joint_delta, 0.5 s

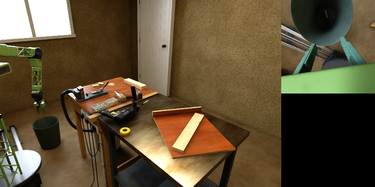R joints -11 98 104 0 -22 1, 597 110 499, 1 0 -100, 19 -98 0, 70. Torso joints 952. Base. Camera -949 -1485 1589, 89 22 -41, 24 -97 0

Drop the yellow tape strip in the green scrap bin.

R501475554500474499500
